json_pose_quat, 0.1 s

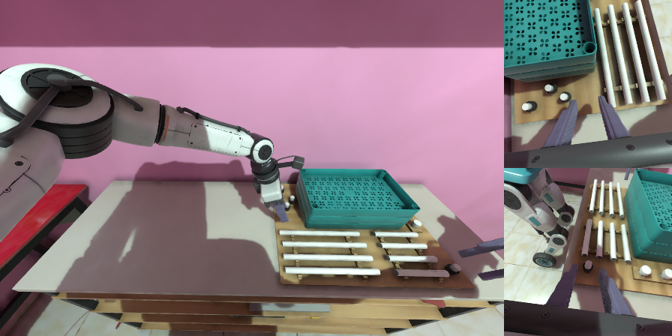R 330 -570 57, 1 71 -70, 100 -1 0, 42. L 485 -100 63, 0 -35 -94, -100 1 0, 42. Base. Head 0 40. Camera 155 0 519, 77 0 -64, 0 -100 0
{"right": {"position": [0.330, -0.570, 0.057], "rotation": [0.270, -0.656, -0.649, -0.275], "gripper": 0.042}, "left": {"position": [0.485, -0.100, 0.063], "rotation": [0.124, 0.692, -0.701, 0.124], "gripper": 0.042}, "base": [0.000, 0.000, 0.000], "head": [0.001, 0.691]}

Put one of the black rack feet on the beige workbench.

{"right": {"position": [0.329, -0.570, 0.055], "rotation": [0.269, -0.657, -0.649, -0.274]}}
